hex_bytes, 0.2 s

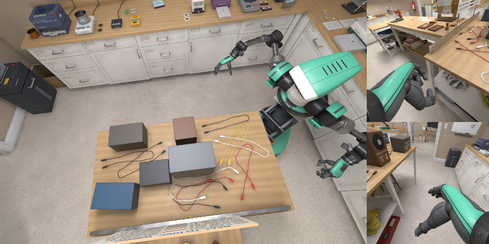R 257 1003 876, -4 88 -48, -100 -1 5, 96, tips 15 -12 123, 21 106 124, 4 106 125, -13 107 122, -28 104 102. L 718 1013 159, -44 88 19, 39 0 92, 14, tips 18 -26 107, 17 -67 108, 7 -43 74, -10 -41 66, -22 -39 59. Base. Camera 1110, -5 90 43, 100 5 0

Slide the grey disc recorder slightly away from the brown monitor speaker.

800800800800800800000800800800800800800800800800800800800800800800800800800800800800DAD80080080080080080080080080080080080080080080073C6068B2
